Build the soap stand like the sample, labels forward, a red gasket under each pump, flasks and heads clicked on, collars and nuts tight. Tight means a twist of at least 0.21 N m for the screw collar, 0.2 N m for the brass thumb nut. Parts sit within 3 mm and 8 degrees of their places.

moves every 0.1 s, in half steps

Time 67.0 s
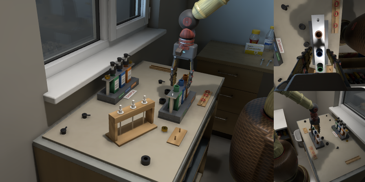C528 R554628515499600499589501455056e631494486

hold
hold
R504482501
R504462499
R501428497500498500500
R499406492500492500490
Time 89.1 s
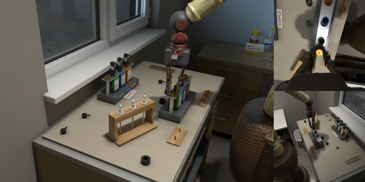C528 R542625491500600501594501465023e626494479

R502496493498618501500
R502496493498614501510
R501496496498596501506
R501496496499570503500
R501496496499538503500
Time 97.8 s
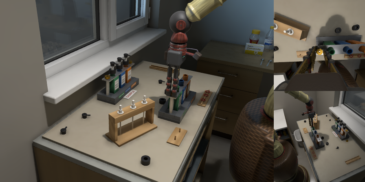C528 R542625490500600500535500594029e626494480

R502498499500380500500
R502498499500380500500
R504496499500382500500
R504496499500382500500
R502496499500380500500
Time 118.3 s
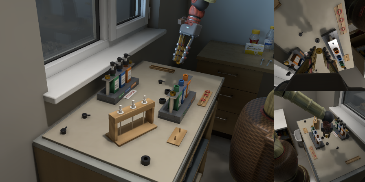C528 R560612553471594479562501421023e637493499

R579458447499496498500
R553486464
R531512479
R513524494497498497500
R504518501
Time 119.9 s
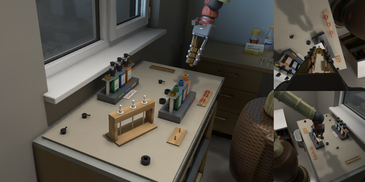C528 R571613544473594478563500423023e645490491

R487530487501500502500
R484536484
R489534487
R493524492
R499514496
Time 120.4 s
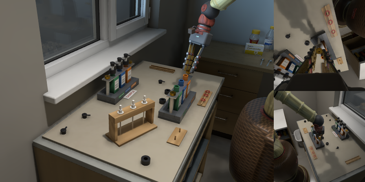C528 R568621541473594478563500423023e641492494

R502510499
hold
hold
hold
hold
R502502499
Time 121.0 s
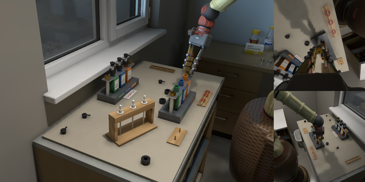C528 R568622541473594479563501423023e640492495

R502506499500502500500
R502506499500518500500
R501502497500540500500
R503502497500564500500
R503502495500582500500
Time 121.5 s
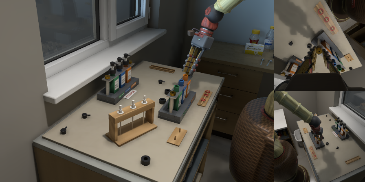C528 R568623541467594488535501406023e643491492

R501502496500592500500
R500502494499592498500
R499500496498576501500
R499500496498556501510
R499500498498530501506
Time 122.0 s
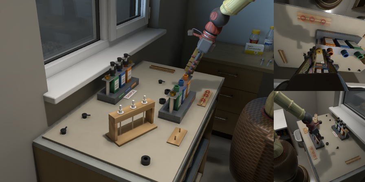C528 R568623540467594511471501404023e649489483

hold
R500500500499502503500
hold
hold
R503496497497500499500
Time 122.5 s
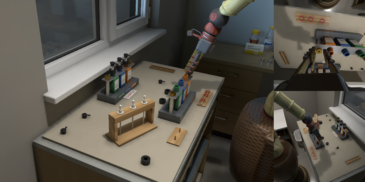C528 R568624540467594511469500405029e649489483

R504496499495500491500
R500498500493500479500
R497500503490500470500
R496500506490500463500
R499498504491500465500
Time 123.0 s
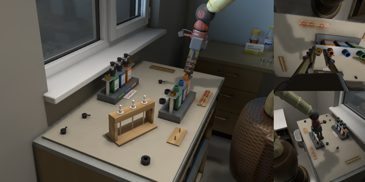C528 R567624541489599503469500405029e640489489

R501496502493496471500
R504496499495476485500
R506498500498448494500
R509498501500416500500
R507498502500392500500
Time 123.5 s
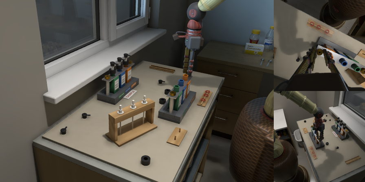C528 R567624541499600500512500401029e634490493

R505496503500378500500
R504498505500376500500
R502498508498376501500
R500498506498376501500
R497496505501374502500
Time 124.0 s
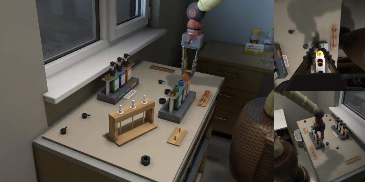C528 R567624542499600500594500466029e633491493

R496496501501374502500
R496496499500376500500
R496498499500376500500
R497498497500376500500
R498496494500376500500
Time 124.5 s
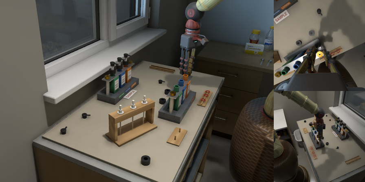C528 R565624542499600500573500568029e633491494

R500496494500376500500
R500496494500380500485
R503498495500400500500
R503498495501426502500
R503498497500460500500
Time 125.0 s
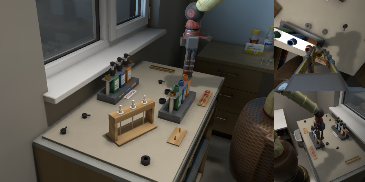C528 R565624541499600500496500600029e633491493

R504496499500484500500
hold
R503496501
hold
hold
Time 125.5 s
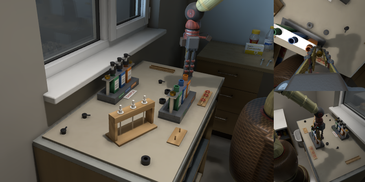C528 R565624540499600500492500600024e633491493

R503496503500524500500
R503496503500550500500
R506496504500578500500
R506496504500600500500
R508496504500612500500
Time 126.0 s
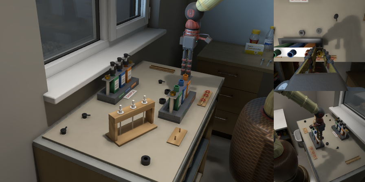C528 R565624542499600500549501587023e633491493

R509496503500614500500
R509496501500614500500
R510496499500614500500
R510496497500616500500
R510496497498616501500
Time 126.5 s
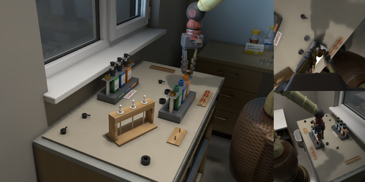C528 R567624543499600501600501506023e634491493

R507496496498614501500
R506496494498614501500
R506496492498614501500
R503496491498616501500
R501496491498616501500
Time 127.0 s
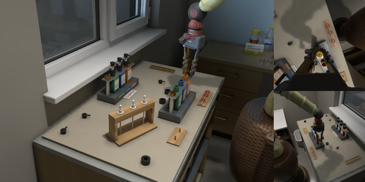C528 R569625542500600501559501419023e635491492

R499496490498614501500
R497496490499614503500
R495496491501610502500
R496496493501592502500
R494496496499568503510
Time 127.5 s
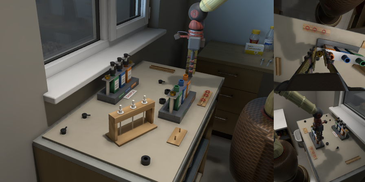C528 R569625540500600500474500404023e635491492

R495496497499540503506
hold
hold
hold
hold
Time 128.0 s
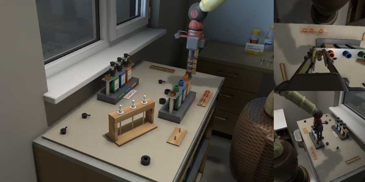C528 R569625540500600500463500407026e635491492

hold
hold
R504496501501496502500
R505496503501476502500
R503496503500450500500
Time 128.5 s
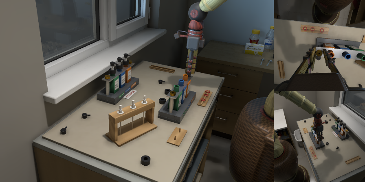C528 R568625540499600500473500404029e635491492

R501496504500416500500
R502498506500390500500
R502498506500378500500
R502496506500376500500
R499496504500376500500
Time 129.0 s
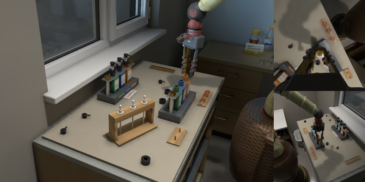C528 R568624542499600500565500424029e635491492

R499498504500376500500
R497498503500376500500
R496496501500376500500
R496496499500374500500
R496496499498374501500
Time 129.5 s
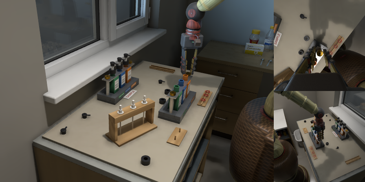C528 R566624542500600500597500525029e634492493

R497498497498376501500
R499498496501376502500
R500498494501376502500
R500496494500380500485
R500496494500400500500
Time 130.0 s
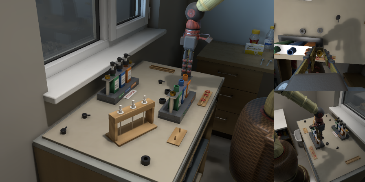C528 R565624541499600500525500597029e633492493

R501498496500426500500
R503498497500460500500
hold
R504496499500498500500
hold
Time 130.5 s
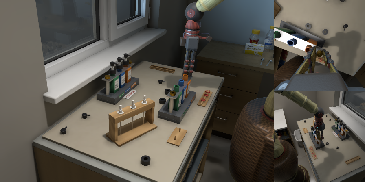C528 R565625541499600500500500600024e633492493

hold
hold
R503496501500524500500
R503496503500554500500
R503496503500586500500
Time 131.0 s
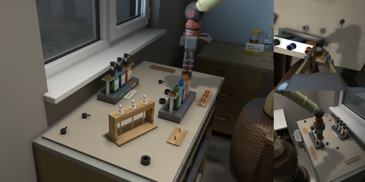C528 R565625541499600500524500597024e633492493

R506496504500608500500
R508496504500622500500
R507496502500624500500
R509496501500624500500
R508496499501624502500
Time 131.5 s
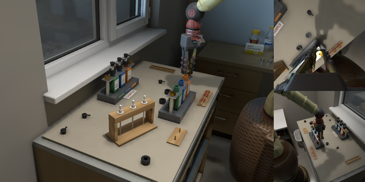C528 R566625542500600500597500526023e633492493

R508496498501626502500
R508496498500626500500
R507496496498626501500
R504496494498624501500
R504496492500624500500
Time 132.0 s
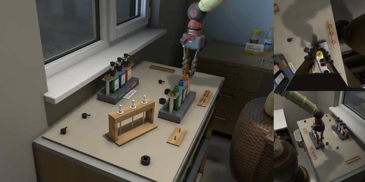C528 R568625542500600500567500426023e635492492

R502496493500624500500
R501496491501626502500
R499496492501622502500
R498496494501600502500
R498496494501572502510
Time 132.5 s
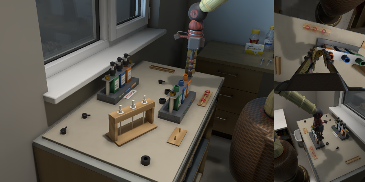C528 R569625540500600500474500403023e635492492

R497496497501540502506
hold
hold
R500496500
R504496501500500500500
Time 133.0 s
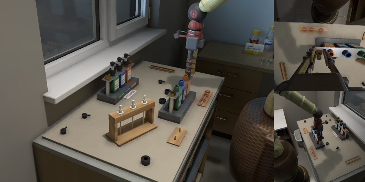C528 R568625540499600500463500407029e635492491

R504496501498496501500
R503498501498476501500
R503498503500450500500
R504498505500416500500
R504496505501392502500
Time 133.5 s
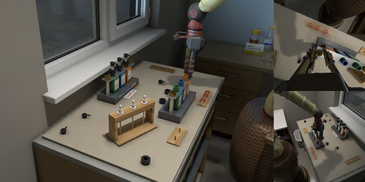C528 R568625541499600500506500400029e635492492

R502496506501380502500
R500496506500376500500
R497496505500376500500
R497498505500376500500
R499498503500376500500
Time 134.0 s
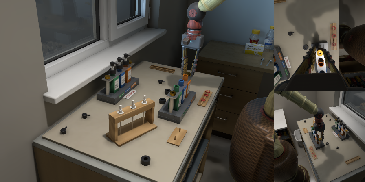C528 R567625542499600500591501459029e635492492

R497498503500376500500
R496496499500378500500
R496496499501378502500
R497496497501376502500
R497496497500376500500
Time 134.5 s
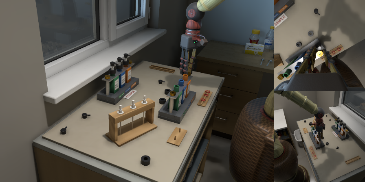C528 R566625542499600500578501562029e634492493

R498496494500376500500
R498498494500380500485
R502498493500400500500
R503496495500428500500
R503496497500460500500
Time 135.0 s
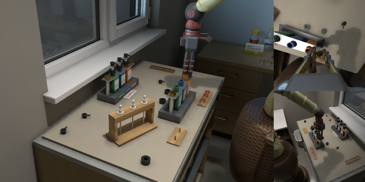C528 R565625541499600500509500600026e633492492

hold
hold
hold
hold
hold
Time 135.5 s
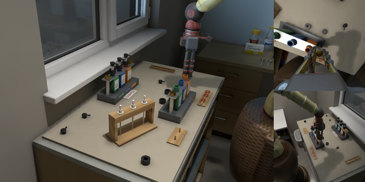C528 R565625541500600500502500600023e633492492

R503496501498524501500
R503496503498554501500
R503496503500586500500
R506498504500608500500
R508498504501620502500
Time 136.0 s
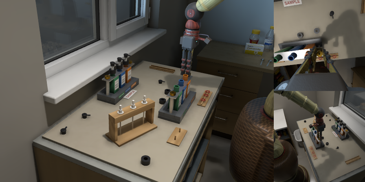C528 R565625542499600500562501579023e633493493

R507498502500624500500
R509498501500624500500
R508498499500624500500
R508498498500624500500
R507498496500624500500
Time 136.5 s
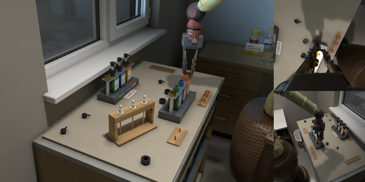C528 R567625542499600500598501481023e634492493

R506498494500624500500
R506498494500624500500
R504498492500624500500
R501498491501624502500
R499498492501624502500e496496501
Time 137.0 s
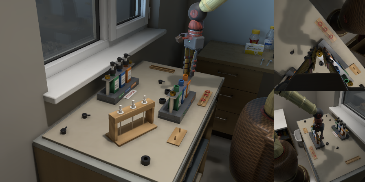C528 R569625541500600501529501404023e635492492

R499498492499620503500
R498498494499600503500
R496498495501572502510
R497498497501540502506
hold
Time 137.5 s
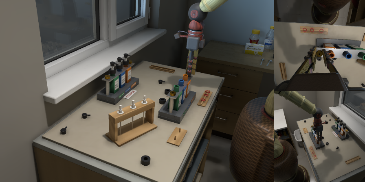C528 R569625540500600500463500407023e635492492

hold
hold
hold
R504496501498496501500
R507494502500476500500
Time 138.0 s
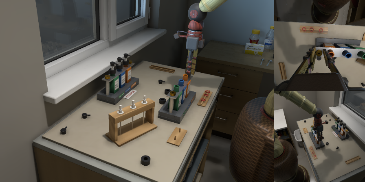C528 R568625540499600500466500406029e635492492

R505496503500450500500
R503498503500416500500
R502498506500392500500
R501496508500380500500
R500496506500378500500
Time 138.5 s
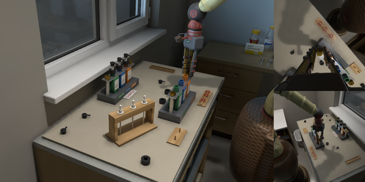C528 R568625541500600500547500412029e635492492

R499496504500376500500
R499498503498376501500
R497496503498376501500
R497498503500378500500
R496498501501378502500
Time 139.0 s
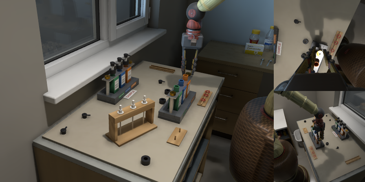C528 R567625542499600500600501501029e634492493

R497498497501376502500
R497496497500376500500
R497496497500378500500
R498498494500378500500
R500498494500380500485
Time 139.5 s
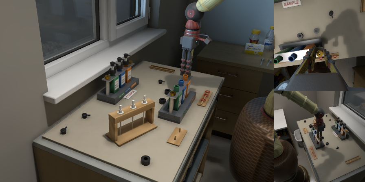C528 R565625541499600500546500589029e633492493

R500496494500400500500
R501496496500428500500
R501496497500460500500
hold
hold
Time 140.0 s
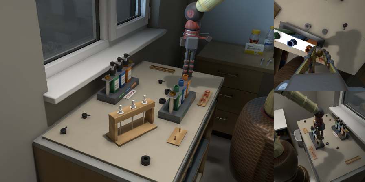C528 R565625541500600500502500600024e633492493

hold
hold
hold
R504496501501524502500
R503496503501552502500
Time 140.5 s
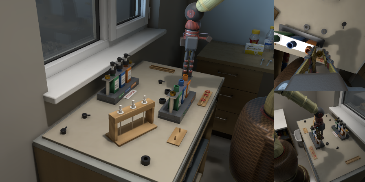C528 R565625541499600500513500599023e633492493

R503496503500586500500
R506498504500608500500
R508498504500620500500
R507498502500624500500
R508498499500624500500
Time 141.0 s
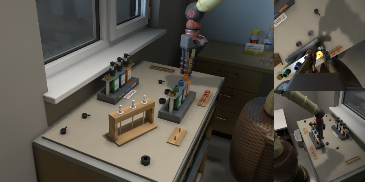C528 R566625542499600500589500545023e633492493

R508498498500624500500
R507498496500624500500
R507498496500624500500
R506498494499624503500
R504498492501624502500
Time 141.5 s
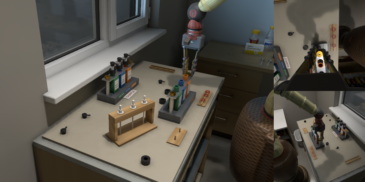C528 R568625542499600500581501441023e635492493

R501498491500624500500
R499498492498624501500
R499498490499624503500
R497498490501620502500
R496498493501600502500
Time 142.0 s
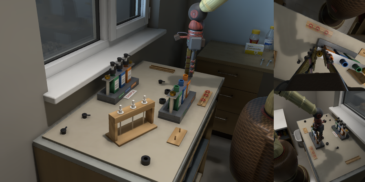C528 R569625540500600500488500401023e635492492

R494498496501574502510
R495498497501540502506
hold
R496496501501502502500
hold
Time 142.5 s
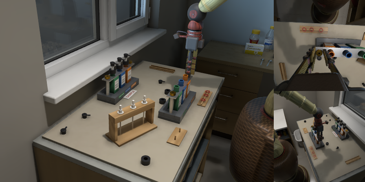C528 R568625540500600500463500407029e635492492

R504496499
R506496498501496502500
R504496501500476500500
R503496503500448500500
R502498506500416500500
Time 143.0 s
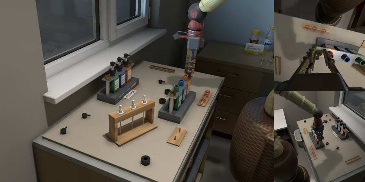C528 R568625540499600500487500401029e635492492

R502498506500392500500
R502496506500380500500
R500496506498378501500
R500496506498378501500
R497498505500376500500
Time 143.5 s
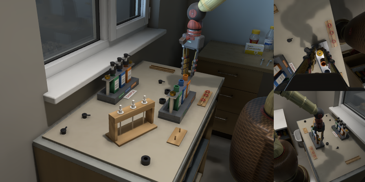C528 R567625542499600500573500431029e635492493

R497498503501376502500
R496498501501376502500
R496496501500378500500
R496496499500378500500
R495496497500378500500
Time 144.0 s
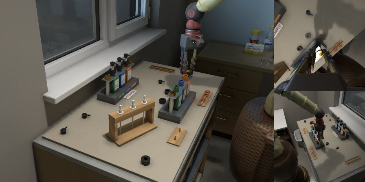C528 R566625542500600500590501543029e633493493

R497496497501376502500
R498498494501376502500
R500498494501380502485
R500498494500402500500
R503496495500428500500
